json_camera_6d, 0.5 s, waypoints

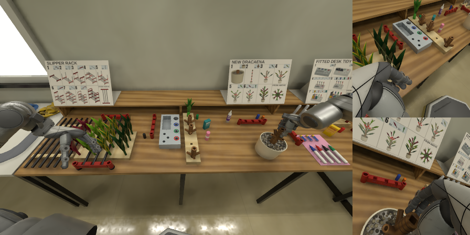R 551 74 693, -2 72 69, 51 -59 63, 36, tips 14 24 134, 26 77 136, 7 75 135, -11 45 63. L -358 150 513, 38 92 6, -37 21 -90, 104, tips 9 10 133, 25 -112 135, 7 -113 135, -11 -113 131. Base. Camera 714, 0 -73 -69
{"right": {"position": [0.551, 0.074, 0.693], "rotation": [-0.861, -0.365, 0.353, 0.508, -0.590, 0.628], "gripper": 0.036, "thumb": [0.014, 0.024, 0.134], "index": [0.026, 0.077, 0.136], "middle": [0.007, 0.075, 0.135], "ring": [-0.011, 0.045, 0.063]}, "left": {"position": [-0.358, 0.150, 0.513], "rotation": [0.848, -0.317, -0.425, -0.372, 0.215, -0.903], "gripper": 0.104, "thumb": [0.009, 0.010, 0.133], "index": [0.025, -0.112, 0.135], "middle": [0.007, -0.113, 0.135], "ring": [-0.011, -0.113, 0.131]}, "base": [0.000, 0.000, 0.000]}

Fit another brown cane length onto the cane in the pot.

{"right": {"position": [0.552, 0.071, 0.690], "rotation": [-0.861, -0.365, 0.354, 0.508, -0.590, 0.628], "gripper": 0.045, "thumb": [0.014, 0.020, 0.134], "index": [0.025, 0.081, 0.135], "middle": [0.007, 0.081, 0.136], "ring": [-0.011, 0.043, 0.070]}, "left": {"position": [-0.358, 0.150, 0.513], "rotation": [0.847, -0.318, -0.425, -0.372, 0.215, -0.903], "gripper": 0.104, "thumb": [0.009, 0.010, 0.133], "index": [0.025, -0.112, 0.135], "middle": [0.007, -0.113, 0.135], "ring": [-0.011, -0.113, 0.131]}, "base": [0.000, 0.000, 0.000]}
